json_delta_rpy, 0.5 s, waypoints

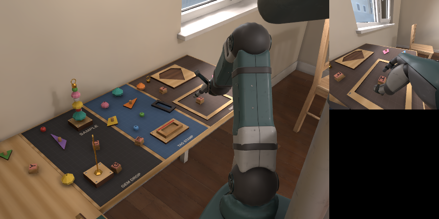R 446 -500 69, 66 -8 -75, -12 -99 1, 30, tips 15 15 124, 15 78 125, 6 43 74. Base. Camera -39 572 784, 43 -70 -57, -85 -53 1

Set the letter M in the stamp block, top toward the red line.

{"arm": {"position": {"x": -0.8, "y": -6.4, "z": -6.3}, "rotation": {"roll": 0.2, "pitch": -2.1, "yaw": -1.6}, "grip": 0.30, "thumb": {"thumb_x": 0.1, "thumb_y": 3.0, "thumb_z": 0.0}, "index": {"index_x": 0.0, "index_y": -2.4, "index_z": 0.0}, "middle": {"middle_x": 0.0, "middle_y": 0.0, "middle_z": -0.6}}}
